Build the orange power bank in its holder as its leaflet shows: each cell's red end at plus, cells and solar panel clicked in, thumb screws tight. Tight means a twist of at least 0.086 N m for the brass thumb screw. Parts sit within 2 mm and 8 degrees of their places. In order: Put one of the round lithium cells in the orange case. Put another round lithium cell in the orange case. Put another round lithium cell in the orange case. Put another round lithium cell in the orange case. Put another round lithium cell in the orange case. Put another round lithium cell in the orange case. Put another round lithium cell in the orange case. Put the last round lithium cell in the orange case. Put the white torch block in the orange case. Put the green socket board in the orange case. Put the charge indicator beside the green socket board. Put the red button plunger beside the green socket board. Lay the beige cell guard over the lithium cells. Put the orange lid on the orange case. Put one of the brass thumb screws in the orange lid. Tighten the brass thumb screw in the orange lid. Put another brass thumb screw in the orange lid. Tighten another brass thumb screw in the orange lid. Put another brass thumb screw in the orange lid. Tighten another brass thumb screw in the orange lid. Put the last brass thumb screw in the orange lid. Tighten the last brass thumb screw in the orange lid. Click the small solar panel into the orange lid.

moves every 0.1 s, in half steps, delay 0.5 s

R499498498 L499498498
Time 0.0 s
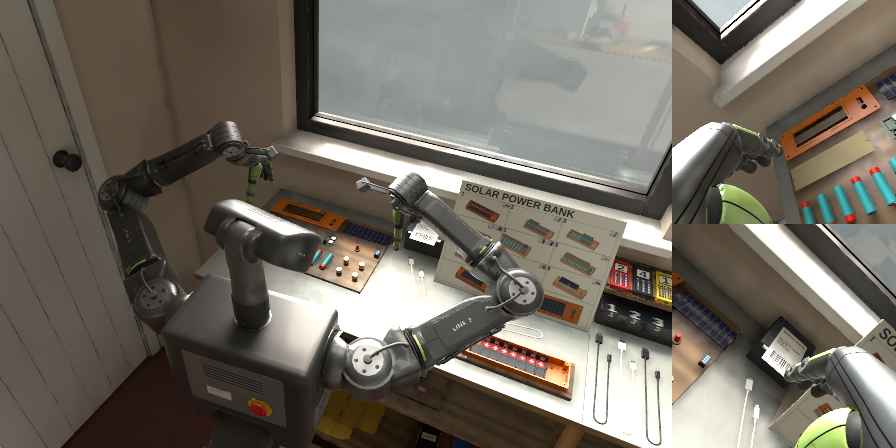C539 R543692488500600500533500594096t515488623i521606624m504606625r487607622l472604602e587674417 L449687523500600500468499405096t515512623i521394624m504394625r487393622l472396602e374673489

hold
B501500502
B503500505
B505500507
B506500508
B507500510
B508499512
B509499514
R501498497 B509500514
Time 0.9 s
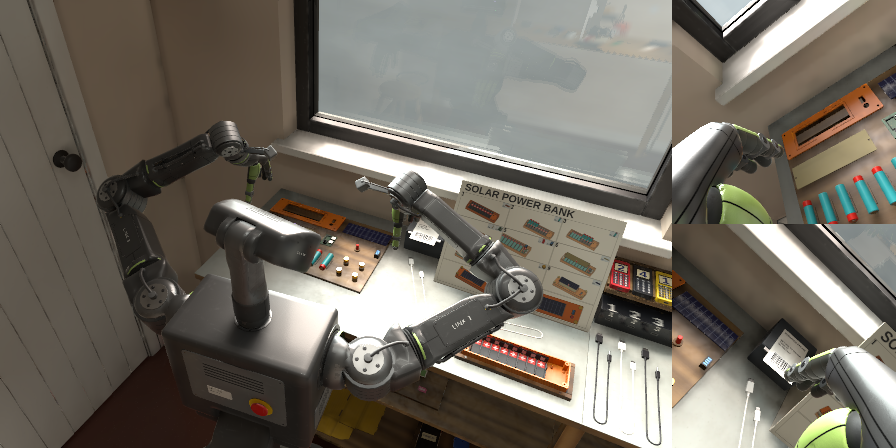C539 R542692490500600500532500595096t515488623i521606624m504606625r487607622l472604602e587674420 L447687524500600500469499405096t515512623i521394624m504394625r487393622l472396602e373673489

B510500515
B510500516
B510500516
B510499515
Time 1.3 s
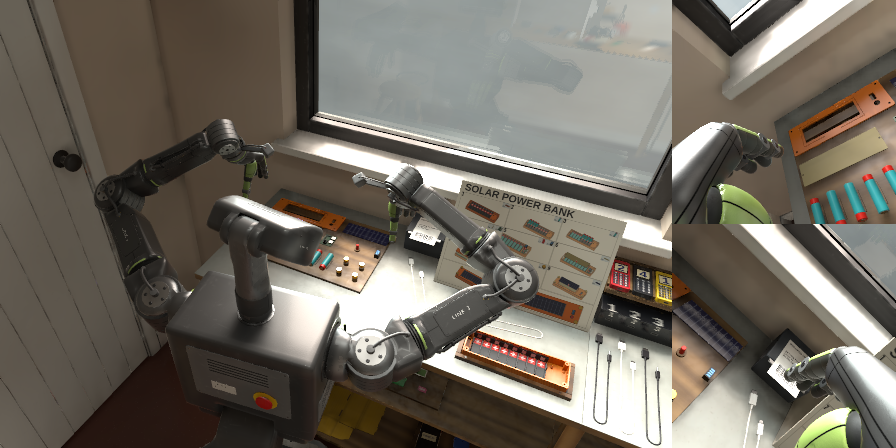C539 R540693496500600500529500596096t515488623i521606624m504606625r487607622l472604602e587674427 L444687527500600499473499404096t515512623i521394624m504394625r487393622l472396602e371673489

B510499515
B510500514
B509500513
B507500511
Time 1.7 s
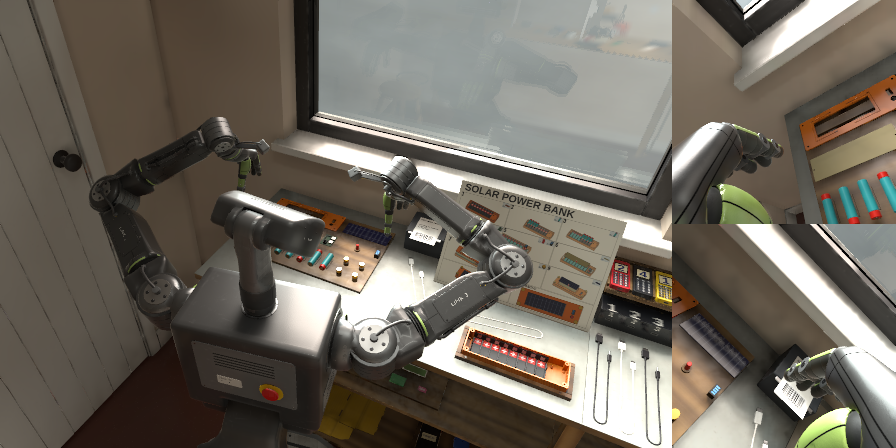C539 R536693504500600500524500597096t515488623i521606624m504606625r487607622l472604602e587674437 L439687530500600499477499403096t515512623i521394624m504394625r487393622l472396602e368673489

B506500510
B505500508
B504499506
B503500504
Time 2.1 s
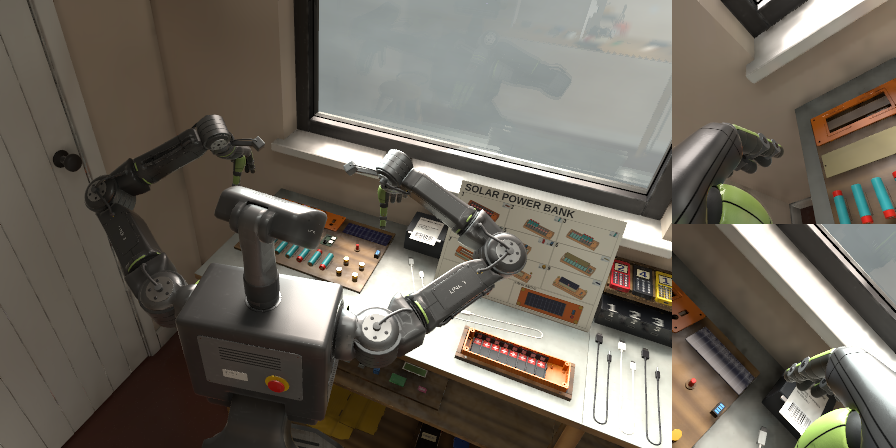C539 R533693511500600500520500598096t515488623i521606624m504606625r487607622l472604602e586674446 L435687533500600499481499402096t515512623i521394624m504394625r487393622l472396602e366673488

hold
hold
hold
hold
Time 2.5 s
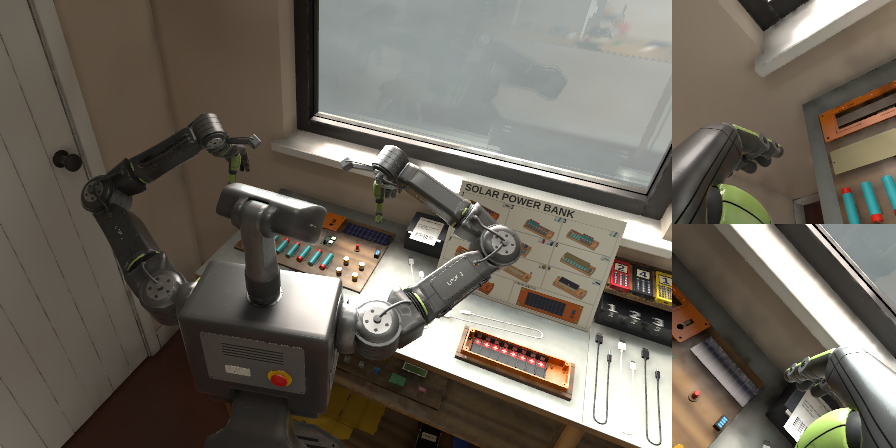C539 R531692514500600500518500598096t515488623i521606624m504606625r487607622l472604602e586674452 L433687534500600499484499401096t515512623i521394624m504394625r487393622l472396602e364673488

hold
hold
hold
hold
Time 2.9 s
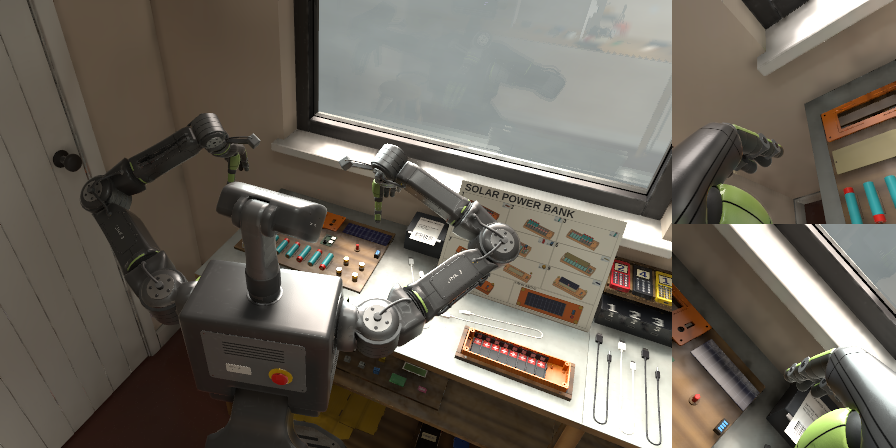C539 R531692515500600500517500598096t515488623i521606624m504606625r487607622l472604602e586674452 L432687534500600499484499401096t515512623i521394624m504394625r487393622l472396602e364673488

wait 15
R499494498 L499494498
R499482498e500484500 L499482498e500484500
R499466498e500468500 L501466497e500468500
R499454498e500458500 L501452497e503458501
R501450497e498458501 L499450498e503458501
R501454497e498460501 L499454498e503460501
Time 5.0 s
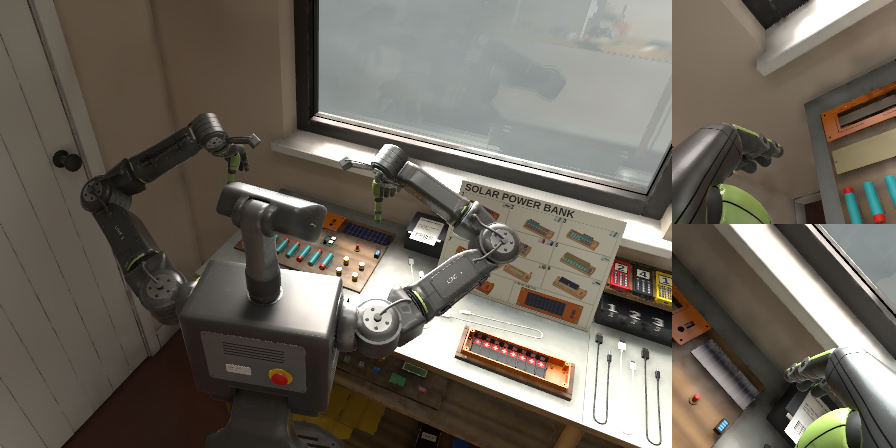C539 R531692515500600500517500598096t515488623i521606624m504606625r487607622l472604602e586674452 L432687534500600499484499401096t515512623i521394624m504394625r487393622l472396602e364673488

R499460498e500462500 L501460497e500462500
R499462498e500462500 L501462497e500462500
R499468498e502466499 L499468498e497466499
Re502480499 Le496480500
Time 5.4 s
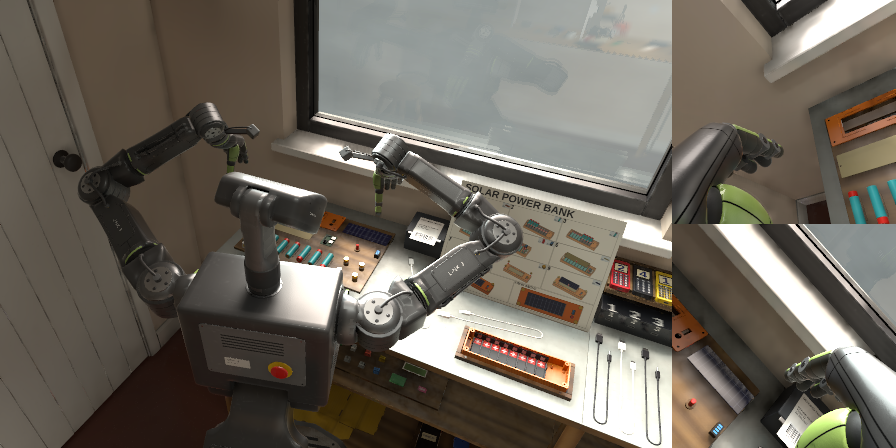C539 R531683515500600500517500598096t515488623i521606624m504606625r487607622l472604602e585666453 L432678534500600499484499401096t515512623i521394624m504394625r487393622l472396602e364664488

hold
hold
hold
hold
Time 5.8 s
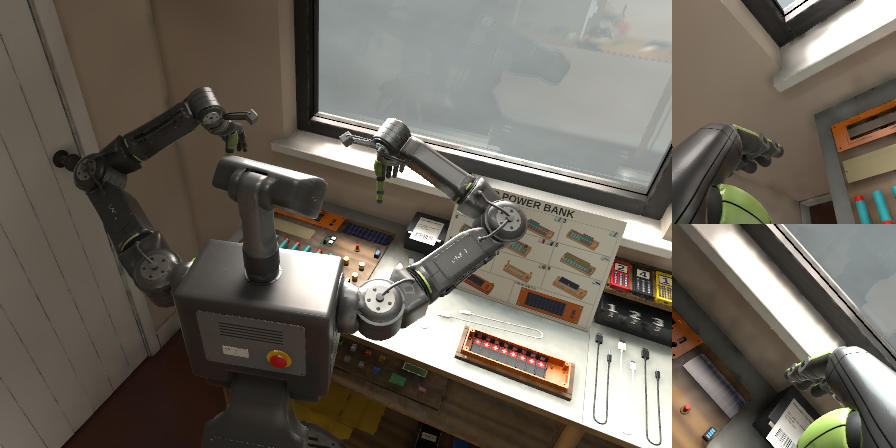C539 R531675515500600500517500598096t515488623i521606624m504606625r487607622l472604602e585657452 L432670534500600499484499401096t515512623i521394624m504394625r487393622l472396602e364656488

E498501
E482505
E458511
E437516
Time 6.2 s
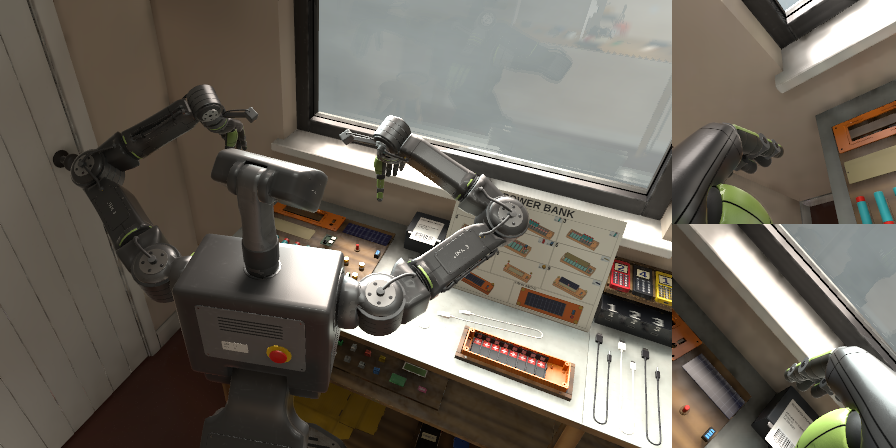C539 R531675515500600500517500598096t515488623i521606624m504606625r487607622l472604602e586657452 L432670535500600499484499401096t515512623i521394624m504394625r487393622l472396602e364656488

E435517
E454512
hold
hold
hold
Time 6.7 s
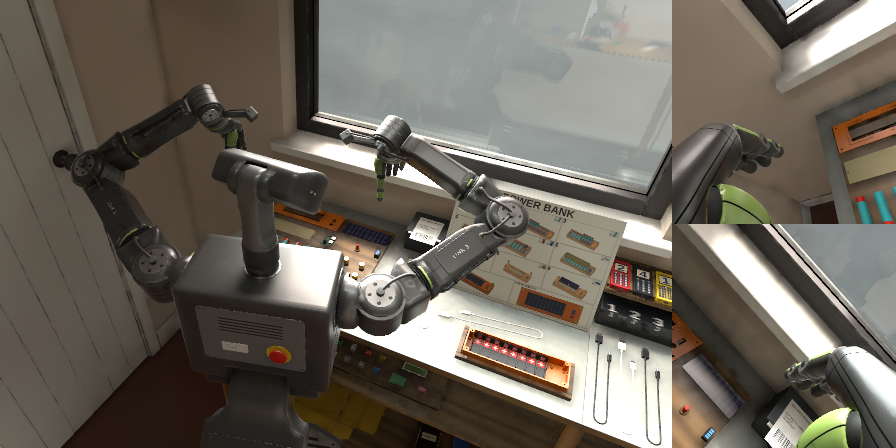C539 R531675515500600500517500598096t515488623i521606624m504606625r487607622l472604602e586657452 L432670534500600499484499401096t515512623i521394624m504394625r487393622l472396602e364656488

hold
hold
hold
hold
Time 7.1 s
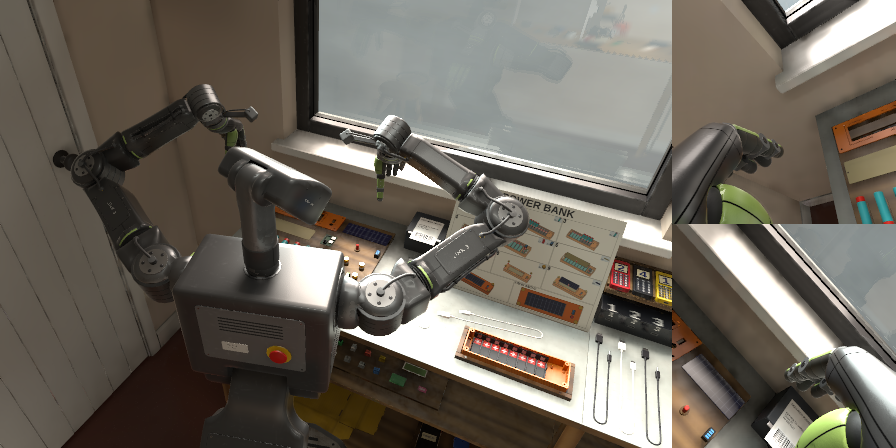C539 R531675515500600500517500598096t515488623i521606624m504606625r487607622l472604602e586657452 L432670534500600499484499401096t515512623i521394624m504394625r487393622l472396602e364656488

Rr500499500
Ri501500500m501500500r500480501l501492504
Ri502500500m502500500r501448487l503463506
Rr502437457l507439486
Ri502500500r502457447l506446460
Rr502485460l505472455
Rr501499486l501496473
Rr500500498l500500491
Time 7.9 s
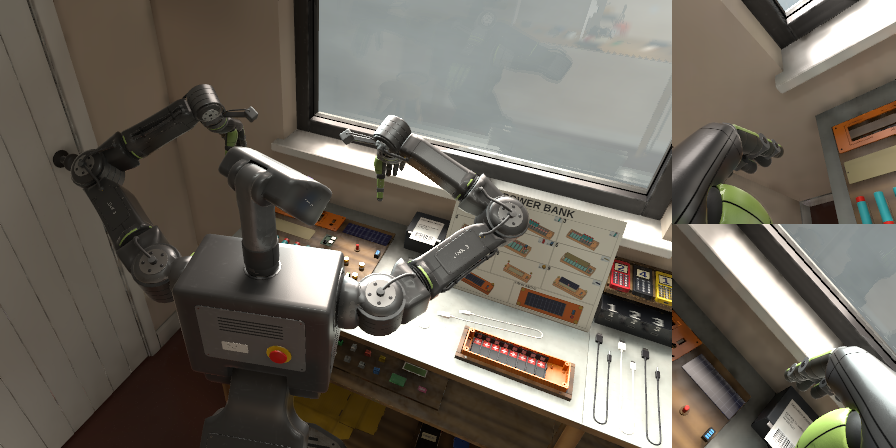C539 R531675515500600500517500598096t515488623i522605624m504606625r487595623l472600605e586657452 L432670534500600499484499401096t515512623i521394624m504394625r487393622l472396602e364656488

Rt500505501i500493501m500494500r500500497l500501495 L497498497
Rt500512501i500485501m500488500 L476498494
Rt500512501i500486501m500488500 L451498493
Rt500513500i500489500m500488500 L420498491
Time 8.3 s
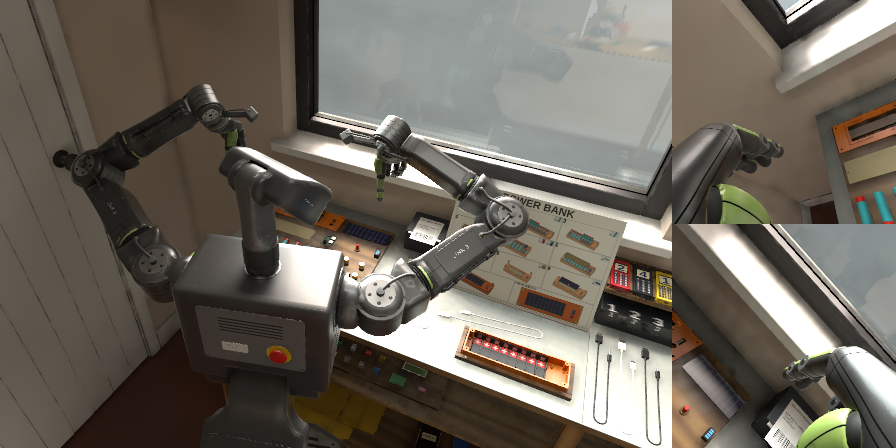C539 R531675515500600500517500598096t515488623i524605624m506606625r490540570l479538567e586657452 L432670534500600499484499401096t515512623i521394624m504394625r487393622l472396602e364656488

Rt500512500i500489500m500488500 L397498490
Rt500513500i500489500m500488500 L383498489
Rt500513500i500489500m501488500 L380496489
Rt500511500i500488500m501488500 L379496487
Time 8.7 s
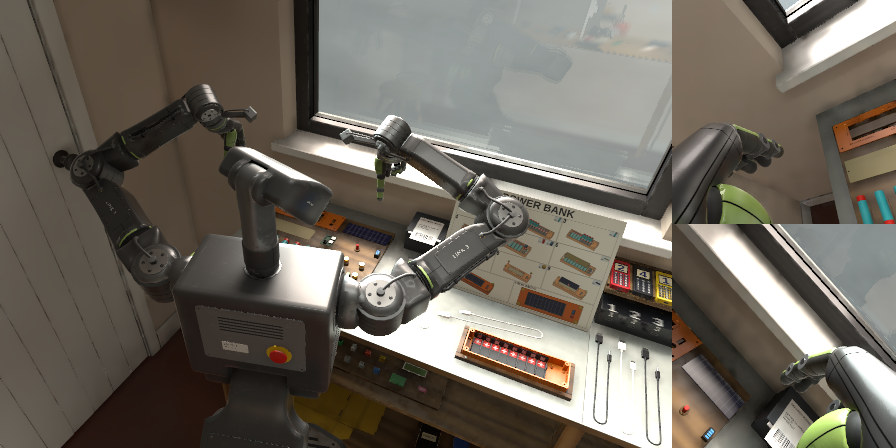C539 R531675515500600500517500598085t515496624i524594626m506598625r490540566l479539560e586657452 L429670534500600499484499401096t515512623i521394624m504394625r487393622l472396602e360657485

Rt500510500i500488500m500488500 L383498489
Rt500509500i500494500m500488500 L387498490
Rt500509500i500494500m500495500 L397496490
Rt500503500m500495500 L421496490
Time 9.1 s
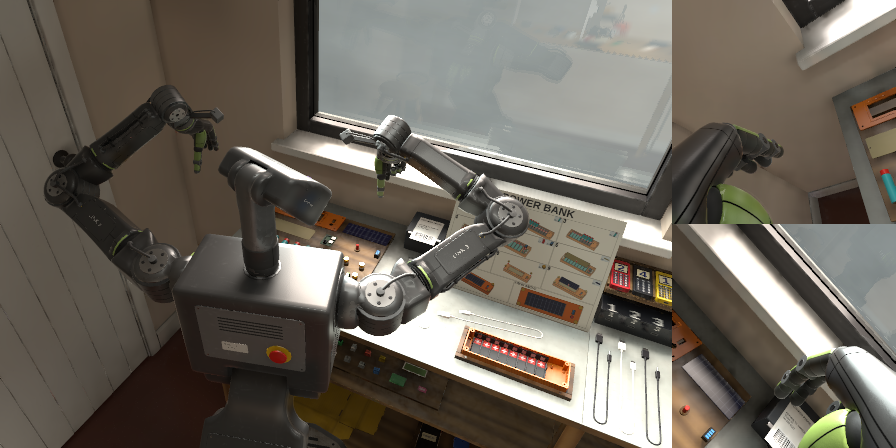C539 R531675515500600500517500599056t515511624i524581626m506583625r490540566l479539560e586657452 L406670532500600499484499401096t515512623i521394624m504394625r487393622l472396602e347663472

Rt500503500 L449498494
Rt500503499i500497499m500496499 L476498497
R503498497t501512497i499494498m500494498r500501498l500500498
Rt500501500i500501500m500501500r500501500l501500500
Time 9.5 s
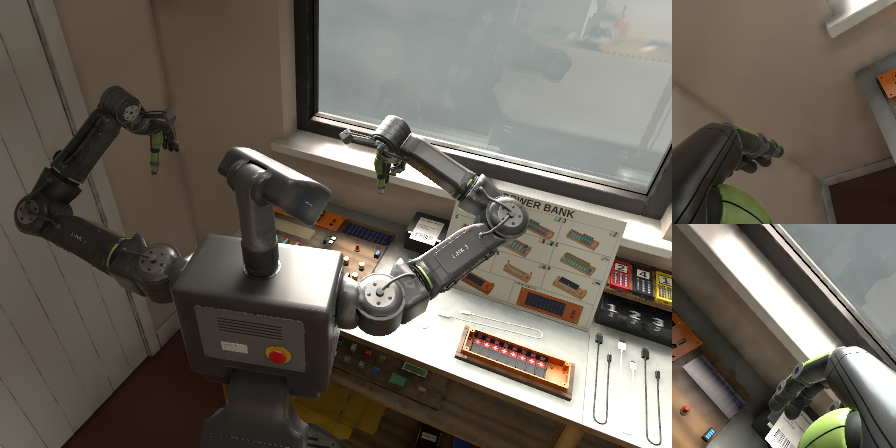C539 R531675515500600500517500598030t515523624i524569626m506568626r490540566l479539560e586657452 L381670529500600499484499401096t515512623i521394624m504394625r487393622l472396602e339669458

Ri500502501m500502501
Rr500500501l500500501
Ri500501500
R502498496 L502496496
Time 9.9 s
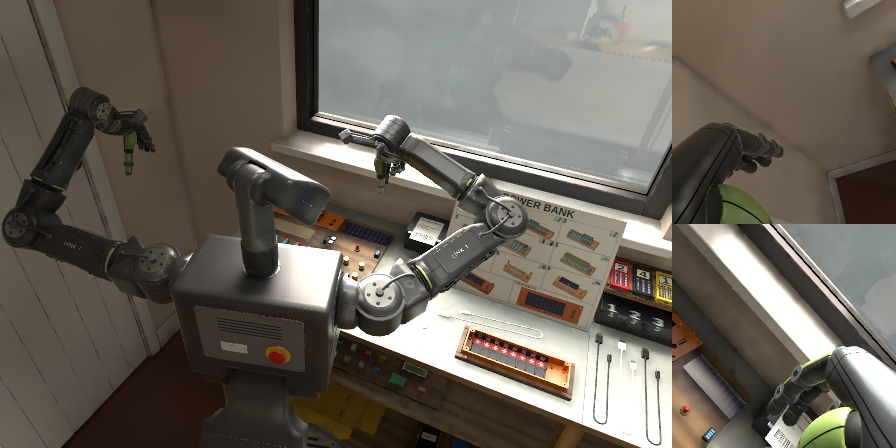C539 R531675515500600500517500598021t515528624i524564625m506564625r490540566l479539560e586657452 L371670528500600499484499401096t515512623i521394624m504394625r487393622l472396602e338670455

R503496495 L504494496
hold
hold
hold
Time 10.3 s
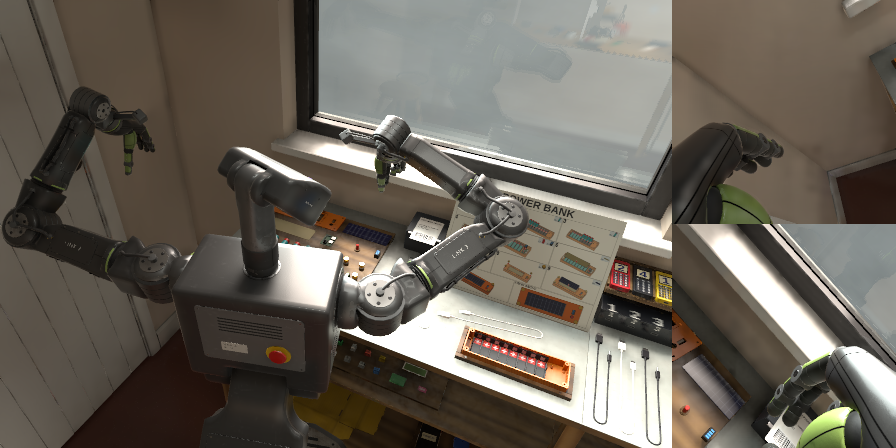C539 R531675515500600500517500598022t515528624i524565626m506565626r490540566l479539560e586657452 L371670528500600499484499401096t515512623i521394624m504394625r487393622l472396602e338670455

R501500499 L500498497
R496502498499500501500
R489506497495498507500
R480510496492498512500
R472514498489498515500e495502510
R462516496486498520500e492500512
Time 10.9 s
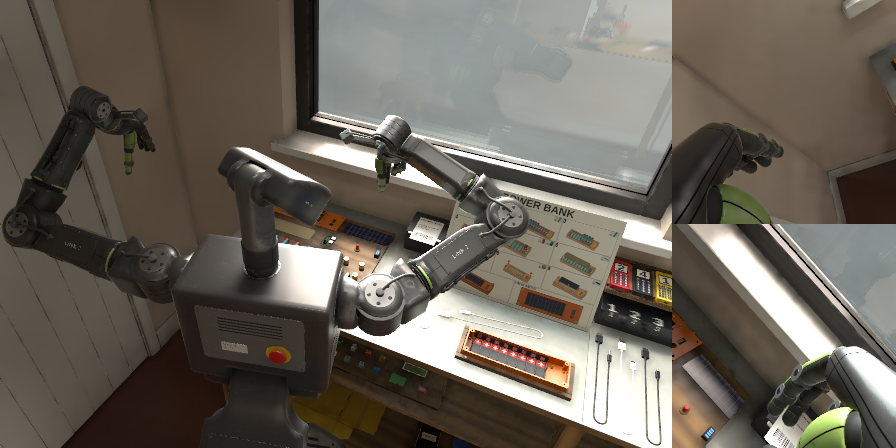C539 R531675515500600500517500598022t515528624i524565625m506565626r490540566l478539560e586657452 L371669528500600499484499401096t515512623i521394624m504394625r487393622l472396602e338670455

R454518493482498524500e492500512
R447520491479500527500e489504518
R437520489475500533500e486508523
R430518487469502538500e486508523
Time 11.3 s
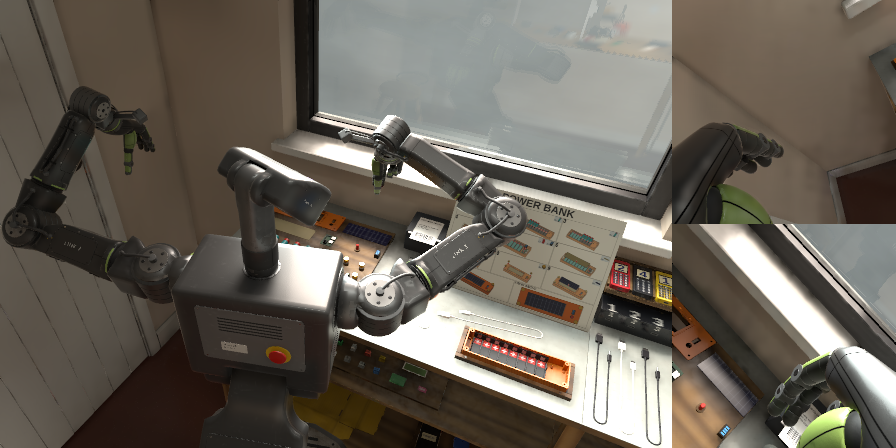C539 R526677514493600494516507599022t515528624i524565625m506565626r490540566l478539560e585657454 L371669527500600499484499401096t515512623i521394624m504394625r487393622l472396602e338670455

R424514484465504542500e481510527
R419506484462506544500e480512529
R415500482458510546500e479510527
R412492485452512548500e477512528
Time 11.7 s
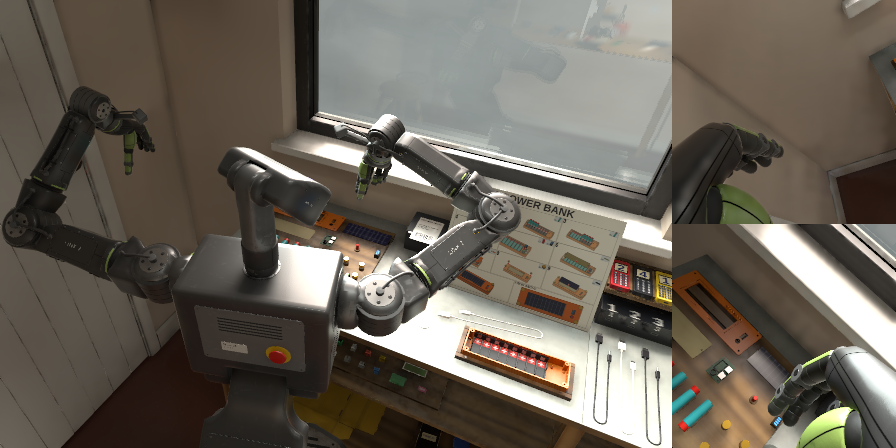C539 R513682512473594479512525596022t515528624i524565625m506565626r490540566l478539560e582658458 L371669527500600499484499401096t515512623i521394624m504394625r487393622l472396602e338670455

R411482488447516549500e474516531
R412472495440520550500e473518532
R415464503435522550500e471518531
R420458515431526548500e468518531
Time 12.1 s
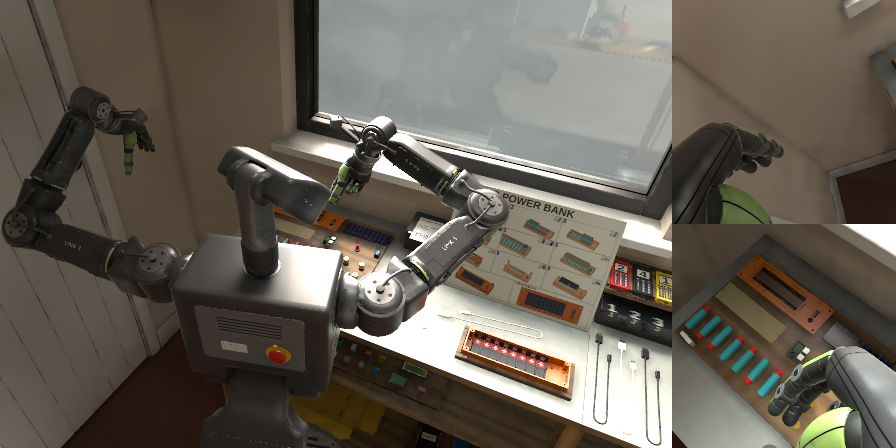C539 R494683508444570456503555583022t515528624i524565625m506565626r490540566l478539560e578660464 L371670528500600499484499401096t515512623i521394624m504394625r487393622l472396602e338670455

R426456528425528548500e465528533
R434454543421530546500e464528532
R440456559415532543500e460528533
R447466573411532541500e460526527
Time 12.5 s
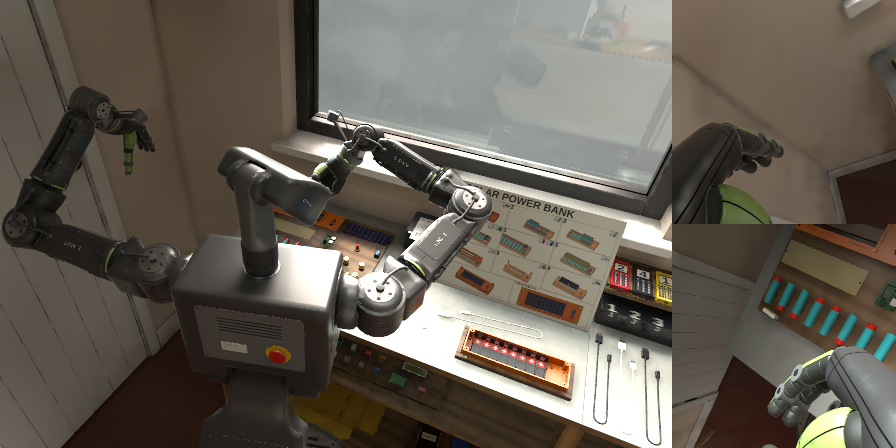C539 R473676507419522445487584552022t515528624i524565625m506565626r490540566l478539560e571663471 L371669528500600499484499401096t515512623i521394624m504394625r487393622l472396602e338669455

R457476587410532540500e457528527 Le500500497
R464492598404532537500e456534526
R473502605403530535500e456530526
R478526608402530534500e455534521
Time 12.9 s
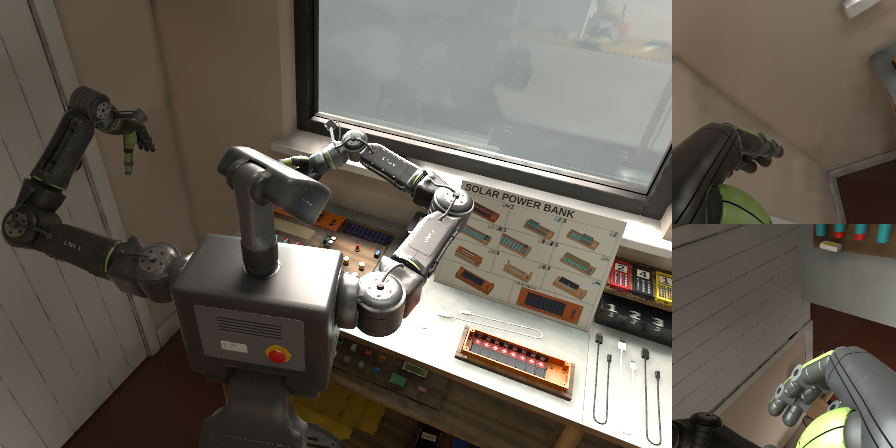C539 R458665517411466469463593503022t515528624i524565625m506565626r490540566l478539560e563669477 L371670527500600499484499401096t515512623i521394624m504394625r487393622l472396602e338669455

R473538605403532532500e452528521
R459548587411534526500e449524518 Le501502501
R447562563415532516500e447524518
R440566537422528508500e447518515
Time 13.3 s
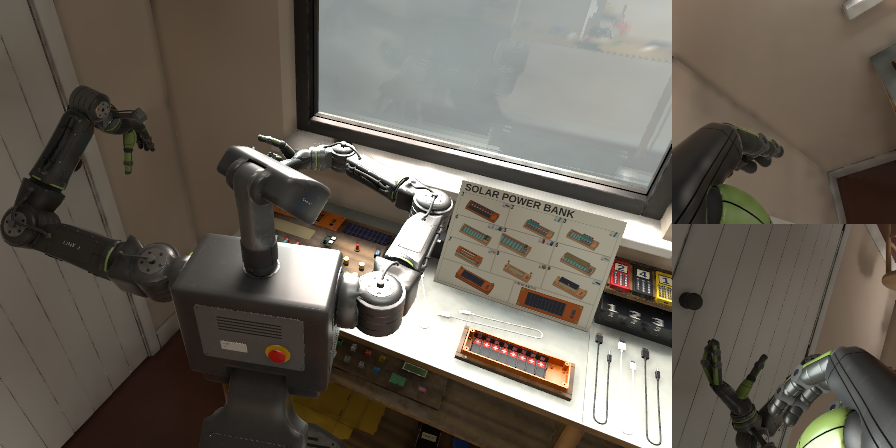C539 R449662540424440525436564457022t515528624i524565625m506565626r490540566l478539560e554675483 L371669528500600499484499401096t515512623i521394624m504394625r487393622l472396602e338669454

R437588516423526501500e451514511
R441596496424520495500
R449600484424518493500
R471588486424520493500
